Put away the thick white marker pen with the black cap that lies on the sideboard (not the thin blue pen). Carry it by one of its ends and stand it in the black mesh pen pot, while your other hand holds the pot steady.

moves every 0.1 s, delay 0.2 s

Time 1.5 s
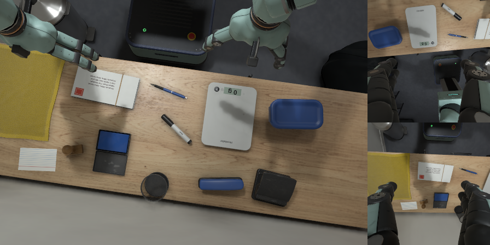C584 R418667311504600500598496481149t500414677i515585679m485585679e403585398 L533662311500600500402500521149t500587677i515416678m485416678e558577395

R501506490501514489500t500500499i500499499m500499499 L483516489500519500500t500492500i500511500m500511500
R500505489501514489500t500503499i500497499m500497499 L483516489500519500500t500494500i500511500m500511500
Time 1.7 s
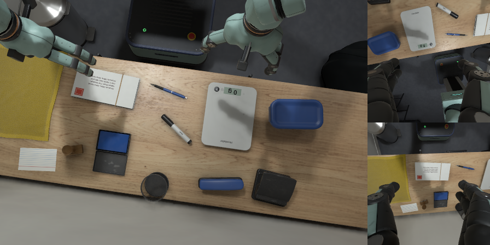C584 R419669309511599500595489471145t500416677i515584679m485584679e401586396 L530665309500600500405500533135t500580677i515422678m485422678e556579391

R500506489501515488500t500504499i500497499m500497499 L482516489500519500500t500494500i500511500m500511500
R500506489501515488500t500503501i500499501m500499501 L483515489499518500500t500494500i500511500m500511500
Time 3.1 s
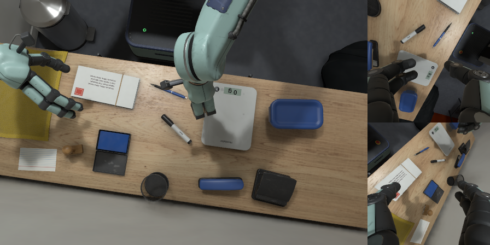C584 R422677293559578478531453417138t500419676i515579678m485579678e386595392 L504690293500600500476500597058t500545672i515464664m485464664e544595367

R501506491501515489500 L483517490500519500500t500503503i500500499m500500499
R502506491501514489500 L485518490500519500500t500501498
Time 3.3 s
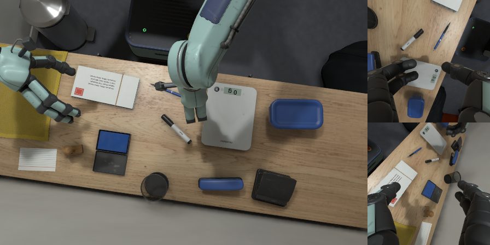C584 R422678290563572472518451414138t500419676i515579678m485579678e384596393 L500693291500600500489500599052t500538665i515464663m485464663e542598364

R502506490501514488500 L484518490500519500500t500498496i500501500m500501500
R502507490500515488500 L484518490500518500500t500495496i500503499m500503499
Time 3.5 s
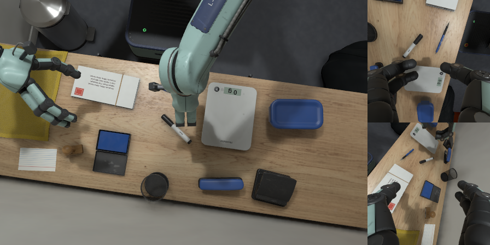C584 R422679288565567466504452413138t500419676i515579678m485579678e382597393 L497697288500600500504500600052t500540668i515465662m485465662e539602360

R502506490500515489500 L484518490499518501500t500498496i500500499m500500499
R502506491501514489500 L485519491499519501500t500500497i500499500m500499500e495518487
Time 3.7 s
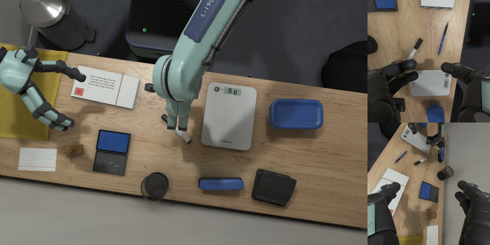C584 R423681286567562459491452413138t500419676i515579678m485579678e380598394 L493701286501600501518499598050t500538664i515465662m485465662e537605357

R503505491501514489500 L486519491500519500500t500501498
R502506490501515489500 L487520490500518500500t500501499
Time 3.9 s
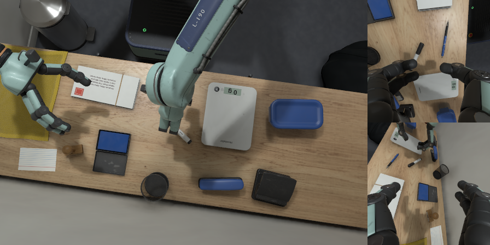C584 R423682283567557452477454414138t500419676i515579678m485579678e378599394 L490705284500600500531500595047t500536662i515466661m485466661e535609354

R503506490501515488500 L486520492499518500500
R503506491501514489500e491508499 L488520493499518500500
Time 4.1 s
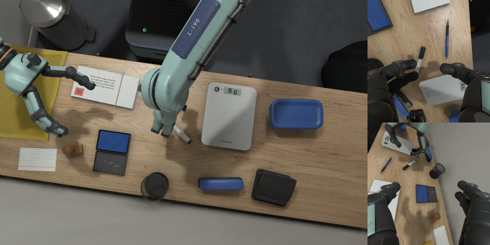C584 R424683281566552446464458417138t500419676i515580678m485579678e376600394 L487709282500600501544499590049t500537661i515465662m485465662e533614352

R502506492501513490500e492507499 L490520494500517501500
R502504494500510492500 L495517496500513501500
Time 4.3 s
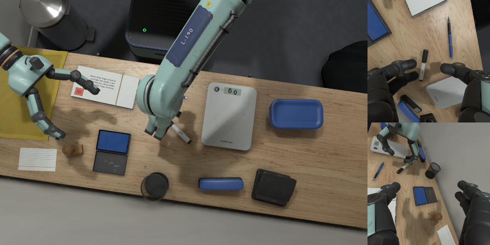C584 R425684279564546439452462421138t500419676i515580678m485579678e374602394 L484714280501600500556500583049t500537660i515465662m485465662e531617350

R501502496500507495500 L498512498499509500500
R501500498500503497500 L499505500
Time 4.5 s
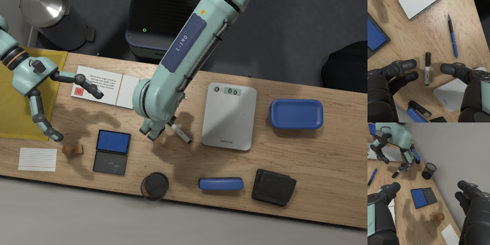C584 R425685277561543434443466425138t500419676i515580678m485579678e372603394 L482718279500600501566500575049t500537660i515465662m485465662e530621348

L499501501500501500500
hold
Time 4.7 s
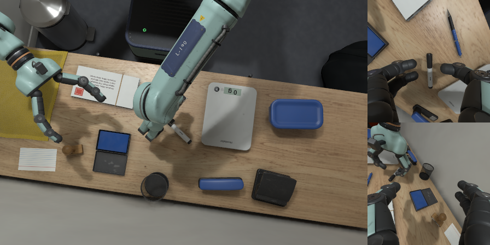C584 R425686276560541431439468428138t500419676i515580678m485579678e371604394 L482720279500600500570500572049t500537660i515465662m485465662e530621348

R500500500 L500500500
Lt500498498i500501498m500501498
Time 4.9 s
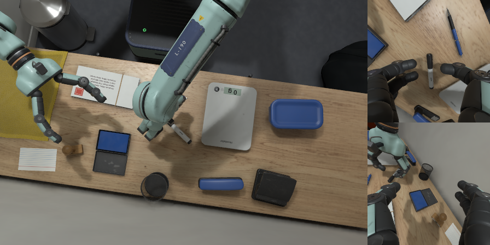C584 R425686276560540431438469428138t500419676i515580678m485579678e371604394 L482720279500600500570500572049t500537660i515465662m485465662e530621348

L501504501t500495498i500504498m500504498
L502509502t500495499i500504499m500504499
L503517502i500505500m500505500
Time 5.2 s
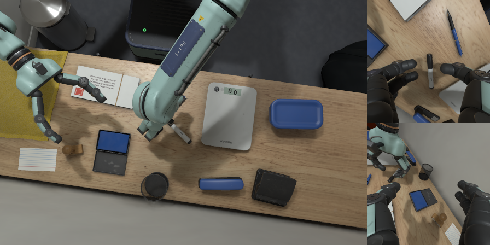C584 R425686276560540431438469428138t500419676i515580678m485579678e371604394 L482720279500600500570500572048t500536659i515466661m485466661e530621347

L503523501t500497500i500505500m500505500
L502527501t500494500i500505500m500505500
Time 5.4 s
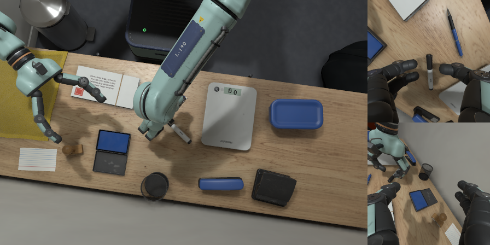C584 R425686276560540431438469428138t500419676i515580678m485579678e371604394 L482723279500600500570500572042t500532658i515468660m485468660e531622347

L501526501t500495500i500505500m500505500
L500521501i500505500m500505500
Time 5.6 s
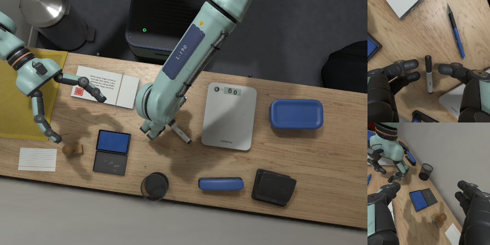C584 R425686276560540431438469428138t500419676i515580678m485579678e371604394 L483728280500600500570500572037t500531659i515471660m485471660e531625346

L500513500t500498500i500505500m500505500
Lt500498500i500505500m500505500
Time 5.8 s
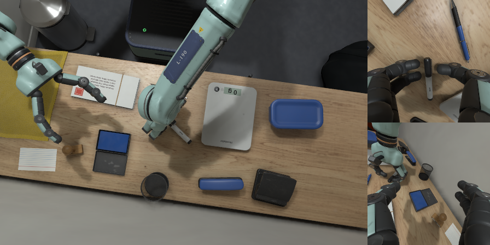C584 R425686276560540431438469428138t500419676i515580678m485579678e371604394 L483734280500600500570500572031t500527659i515474660m485474660e530627345

L500501500t500497500i500505500m500505500
Lt500497500i500505500m500505500
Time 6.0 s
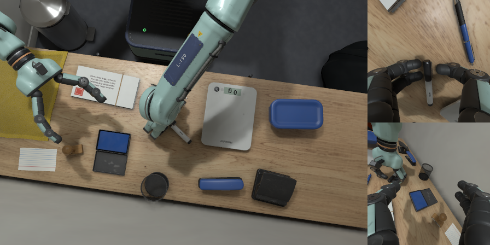C584 R425686276560540431438469428138t500419676i515580678m485579678e371604394 L483736280500600500570500572027t500526659i515477660m485477660e530628344

Lt500496500i500505500m500505500
Lt500496500i500505500m500505500
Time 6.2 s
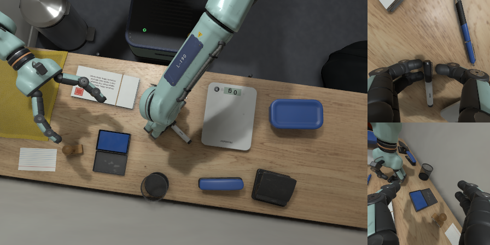C584 R425686276560540431438469428138t500419676i515580678m485579678e371604394 L483736280500600500570500572022t500525659i515480660m485480660e530628344

Lt500499500i500505500m500505500
Lt500499499i500501499m500501499
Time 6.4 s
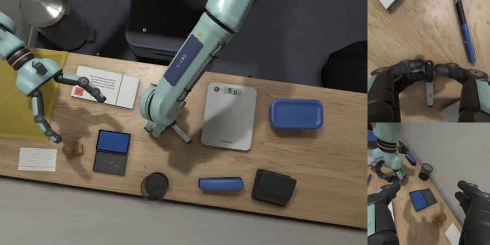C584 R425686276560540431438469428138t500419676i515580678m485579678e371604394 L483736280500600500570500572018t500523659i515482660m485482660e530628344

Lt500497497i500502498m500502498
Lt500493496i500504497m500504497
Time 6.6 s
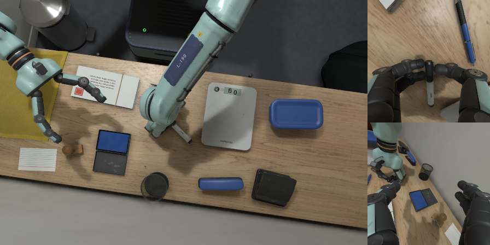C584 R425686276560540431438469428138t500419676i515580678m485579678e371604394 L483736280500600500570500572017t500523659i515484661m485483661e530628344

Lm500505497
L500499500t500493498i500506498m500506498
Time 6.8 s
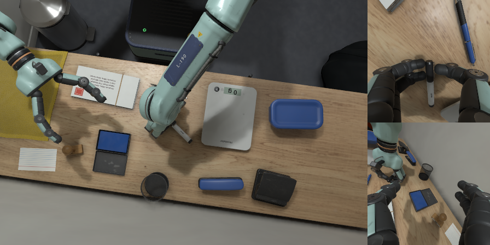C584 R425686276560540431438469428138t500419676i515580678m485579678e371604394 L483736280500600500570500572017t500523658i515483660m485483660e530628344

L500492500500499500500t500493498
R501500500 L500483499500499501500
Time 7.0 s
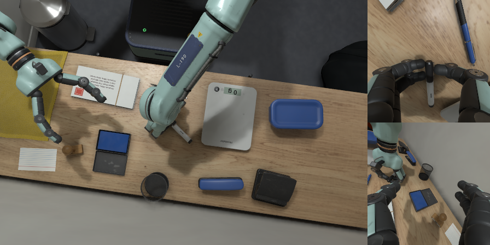C584 R425686276560540431438469428138t500419676i515580678m485579678e371604394 L483736280500600500570500572016t500522658i515484660m485483660e530628344

R505500498500501500500 L500474498500497506500t500493497m500506497
R510501496500502499500 L501468497501494512500i500506497
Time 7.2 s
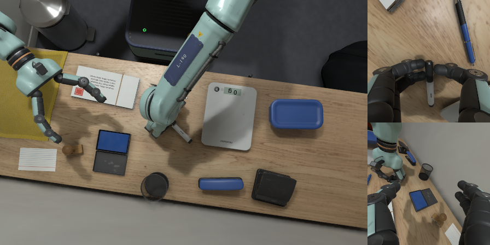C584 R425686276560540431438469428138t500419676i515580678m485579678e371604394 L483734280500600500569500572015t500521658i515484660m485484660e531626345

R518503492500504497500 L502467495502491515500e534492504
R524506487501505496500 L501468493502491516500e534496504
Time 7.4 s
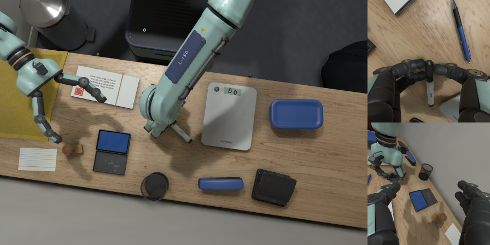C584 R426686275560540431438469428138t500419676i515580678m485579678e372604393 L483728279494600500567504574015t500521658i515484660m485484660e536623346

R528510484501506495500 L500471491502491516500
R529514483500506495500e519510478 L499472491502492516500
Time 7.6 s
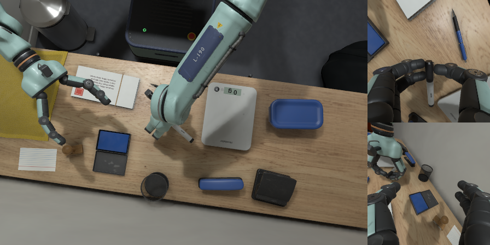C584 R431687273558539429435471430138t500419676i515580678m485579678e372606390 L483721278483599501561510579015t500521658i515484660m485484660e543622347

R529519483500507495500e527509474 L499473489502492516500
R529523481500508495500 L499472487502491516500
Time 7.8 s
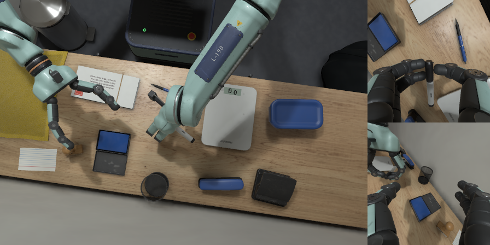C584 R437689270557537427431474433138t500419676i515580678m485579678e376609386 L482715276472596500554516582015t500521658i515484660m485484660e548622348

R527527481501508495500 L498473485502491517500
R525530481501508494500 L496473484502491517500
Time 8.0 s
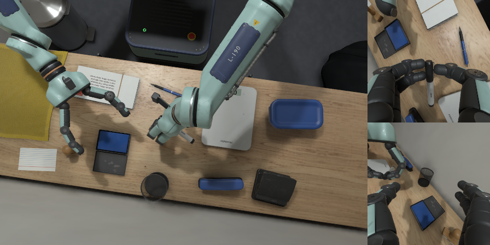C584 R443693266555535424427477436138t500419676i515580678m485580678e382612380 L482709274461592499547521586015t500521658i515484660m485484660e553622349

R523531482500508494500 L497475483502491517500
R522532482500508495500 L496476481501491517500
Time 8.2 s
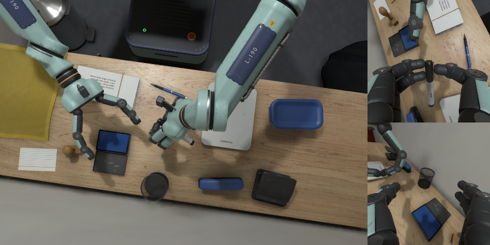C584 R449699262552534422422480440138t500419676i515580678m485580678e388616374 L481703270450587498538525589015t500521658i515484660m485484660e557624349

R520530484500507495500 L496479480501491517500
R517527487500507495500e521525482 L496480480501491516500
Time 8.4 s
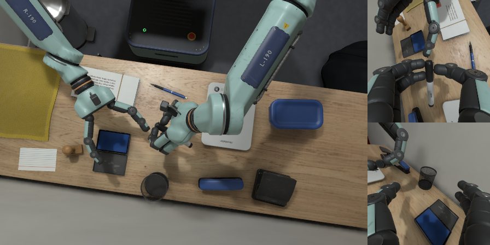C584 R454706258549532419418484444138t500419676i515580678m485580678e394621368 L480697267440580495529527592015t500521658i515484660m485484660e560626349

R511521490500506496500 L497485484501493513500
R508514493 L497489488501495509500
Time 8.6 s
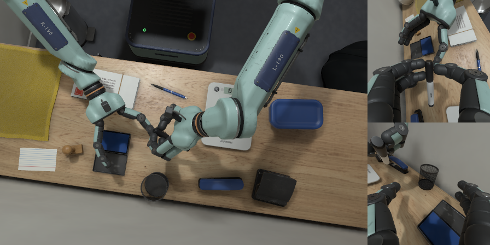C584 R458712254546530417415487448138t500419676i515580678m485580678e399627364 L479692262431572491520530594015t500521658i515484660m485484660e563629348

R504507497500502499500 L498494493501497506500
hold
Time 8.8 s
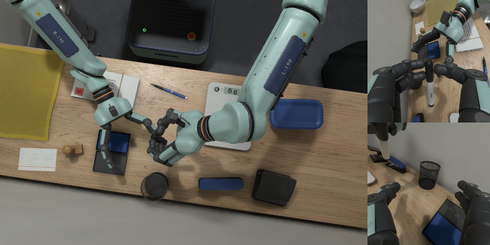C584 R460717252544529415413490452138t500419676i515580678m485580678e401630362 L478689259426566489513530595015t500521658i515484660m485484660e564632348

hold
hold
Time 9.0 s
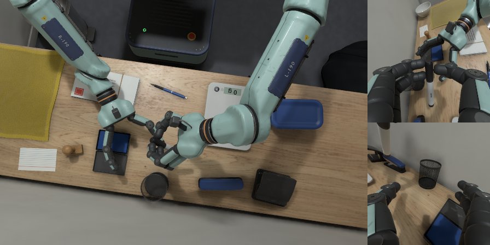C584 R461718252543529414412490453138t500419676i515580678m485580678e402630362 L478688257424564488510530595015t500521658i515484660m485484660e564633347

R502502496t500504500i500497500m500497500 L499497497500499502500
R506504490t500508500i500494500m500494500 L499495493500498504500
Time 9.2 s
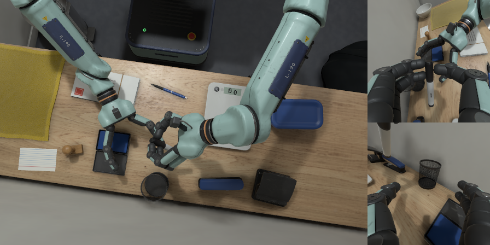C584 R461718252543529414412490453138t500419676i515580678m485580678e402630362 L478688258424564488510530595015t500521658i515484660m485484660e564633347

R511506481500501500500t500511500i500491500m500491500 L497493487500496507500
R513508474500502500500t500510500i500489500m500489500 L496490482501494510500
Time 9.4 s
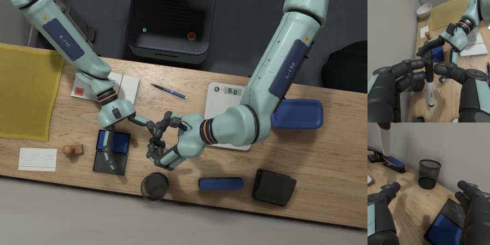C584 R461718250543529414412490453134t500421676i515578678m485578678e403632361 L477687257423562487508530595015t500521658i515484660m485484660e564634347

R516511468t500507500i500489500m500489500 L495489478501493513500
R518512464500502500500t500505500i500488500m500488500e521533488 L494489475501492514500
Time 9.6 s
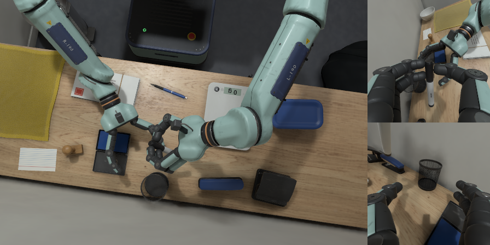C584 R464720246542529414412490453122t500428676i515573678m485573678e407636359 L476686254420558485504530595015t500521658i515484660m485484660e564637346

R517512465t500504500i500489500m500489500 L493490474501492514500
R514510470500502500500t500506500i500488500m500488500 L492491473501492515500
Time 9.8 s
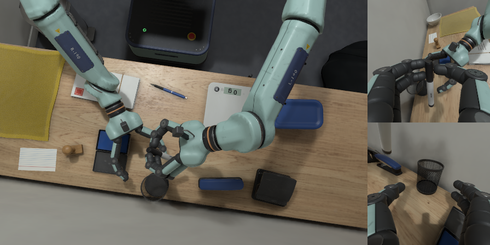C584 R468722238542529414412490454111t500432676i515566678m485566678e411643356 L475683248415550481496529596015t500521658i515484660m485484660e564641345

R510507478t500507500i500488500m500488500 L492494472501492515500
R507504486t500508500i500488500m500488500 L492497472501491515500
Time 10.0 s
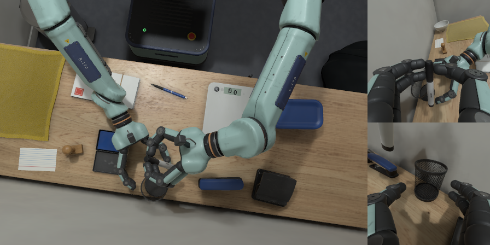C584 R471725231540529413411490455102t500435676i515559678m485559678e416650355 L474680243412541477487527595015t500521658i515484660m485484660e562646343

R503502493t500509500i500488500m500488500 L492498474501492514500
Rt500509500i500495500m500495500 L493500477501493512500
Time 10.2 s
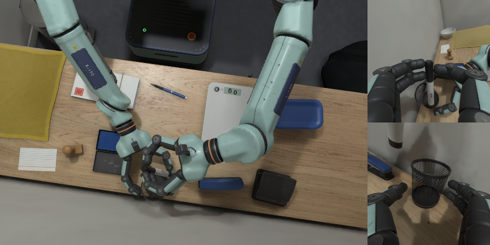C584 R473726227540529413411490456090t500439676i515552678m485552678e418654354 L472679236409532472479524595015t500521658i515484660m485484660e559652341

Rt500509500i500500501m500495500 L494501483501495509500
Rt500499500i500498500m500499500 L496502489500496506500
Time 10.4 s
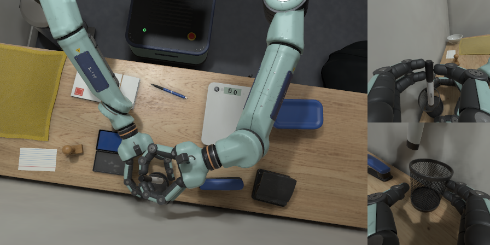C584 R474726226540529413411490456079t500444676i515546678m485545678e418655354 L470679231408523467472521594015t500521658i515484660m485484660e555658339

Rt500502500i500492499m500495499 L499501494
Rt500506500i500488498m500491499 L500500498
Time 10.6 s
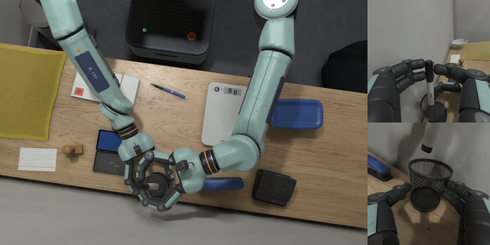C584 R474726226540529413411490456077t500447677i515547678m485544678e418655354 L469679228408518465468518593015t500521658i515484660m485484660e552661339

Rt500510500
Rt500513499i500489499m500491499
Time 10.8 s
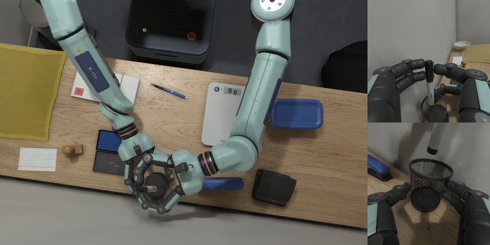C584 R474726226540529413411490456076t500445677i515545678m485543678e418655354 L469679226409517463466518592015t500521658i515484660m485484660e552661339

Ri500489499 L500501500
Rt500513499m500491499 L501505500
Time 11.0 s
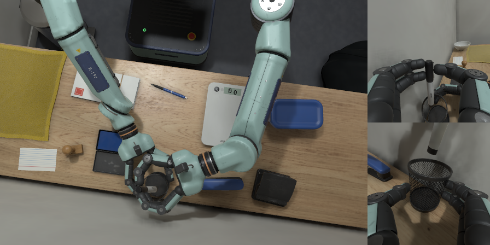C584 R474726226540529413411490456075t500445677i515544678m485542678e418655354 L469679227409517463466518592015t500521658i515484660m485484660e552661339

L501512501
L502523501
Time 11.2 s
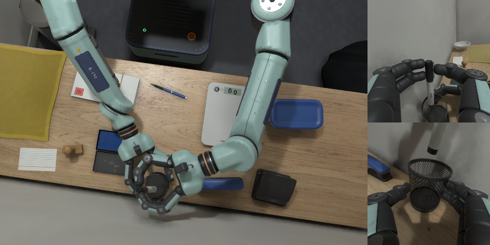C584 R474726226540529413411490456075t500446677i515544678m485542678e418655354 L469679227409517463466518592015t500521658i515484660m485484660e552662339

L503532502
L504537502
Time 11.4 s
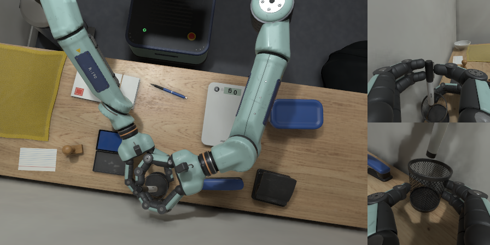C584 R473726226540529413411490456075t500446677i515544678m485542678e418655354 L469683227409517463466518592015t500521658i515484660m485484660e552664339

L504537502500500501500
L504532502
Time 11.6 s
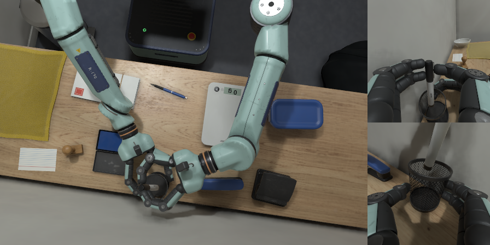C584 R473726226540529413411490456075t500446677i515544678m485542678e418655354 L470690227409517463466518592015t500521658i515484660m485484660e553669339

L504526502
L503519502
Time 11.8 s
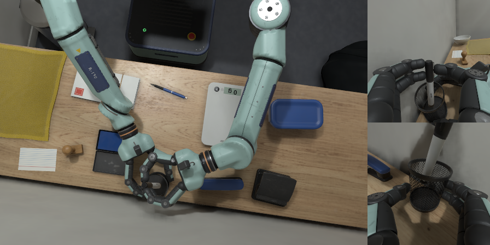C584 R473726226540529413411490456074t500446677i515544678m485542678e418655354 L471698228408516463466518592015t500521658i515484660m485484660e552674339

L502515501
L501509500
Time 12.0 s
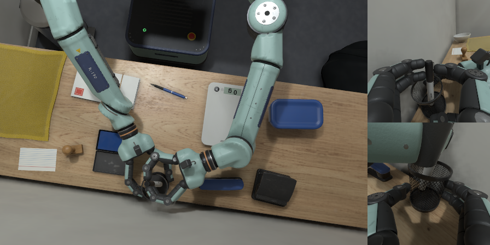C584 R473726226540529413411490456074t500446677i515544678m485542678e418655354 L472703228408516463466518592015t500521658i515484660m485484660e552676339

L501506501
hold
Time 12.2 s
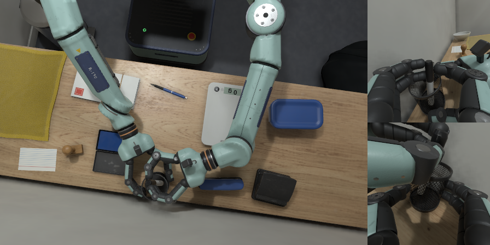C584 R473726226540529413411490456075t500446677i515544678m485542678e418655354 L472706228408516463466518592015t500521658i515484660m485484660e552678339

hold
hold
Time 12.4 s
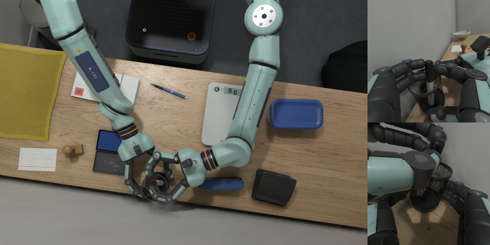C584 R473726226540529413411490456074t500446677i515544678m485542678e418655354 L472707228408516463466518592015t500521658i515484660m485484660e552678339

hold
hold
Lt500497499i500503499m500503499
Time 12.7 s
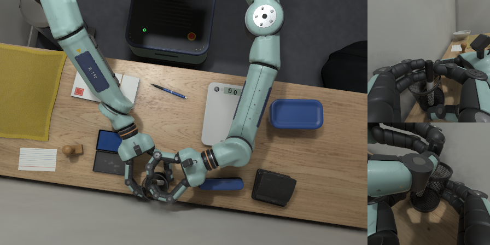C584 R473726226540529413411490456075t500446677i515544678m485542678e418655354 L472707228408516463466518592015t500521658i515484660m485484660e552678339

Lt500501500i500501500m500501500
Li500499500m500499500
hold
